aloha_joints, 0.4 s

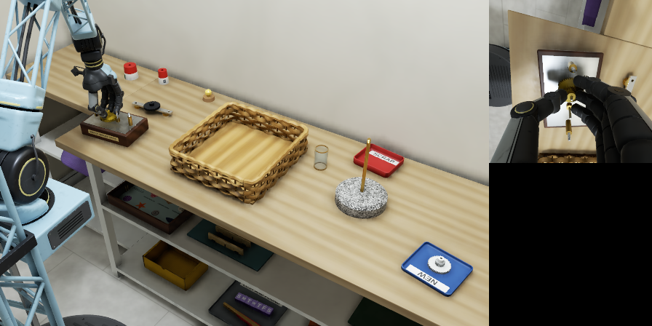R joints -9 33 19 111 -22 35 40, 639 252 890, 8 0 -100, 100 5 8, 12, tips 0 -17 175, 30 13 177, 0 18 178, -30 13 177. Torso joints 468. Base. Camera -546 -991 1887, 69 40 -60, 49 -87 -2
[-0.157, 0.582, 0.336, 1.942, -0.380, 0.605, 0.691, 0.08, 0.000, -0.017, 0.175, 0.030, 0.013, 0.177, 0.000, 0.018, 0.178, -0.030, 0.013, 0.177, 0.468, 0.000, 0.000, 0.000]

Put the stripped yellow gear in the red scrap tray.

[-0.093, 0.504, 0.411, 1.925, -0.357, 0.675, 0.600, 0.00, 0.000, -0.012, 0.173, 0.030, 0.012, 0.177, 0.000, 0.012, 0.176, -0.030, 0.011, 0.177, 0.468, 0.000, 0.000, 0.000]
